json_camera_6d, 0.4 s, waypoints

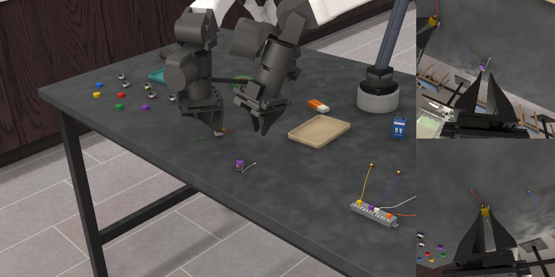R 24 -30 1262, 0 83 55, 19 54 -82, 16. L 111 -20 1117, -29 87 40, 73 48 -49, 16. Camera 597, -7 -88 -47
{"right": {"position": [0.024, -0.030, 1.262], "rotation": [0.981, -0.111, 0.158, 0.193, 0.543, -0.817], "gripper": 0.016}, "left": {"position": [0.111, -0.020, 1.117], "rotation": [0.616, -0.153, 0.773, 0.731, 0.476, -0.488], "gripper": 0.016}}

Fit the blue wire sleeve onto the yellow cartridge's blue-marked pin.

{"right": {"position": [0.032, -0.072, 1.261], "rotation": [0.985, -0.030, 0.167, 0.161, 0.481, -0.862], "gripper": 0.014}, "left": {"position": [0.085, -0.021, 1.136], "rotation": [0.620, -0.154, 0.769, 0.727, 0.480, -0.490], "gripper": 0.016}}
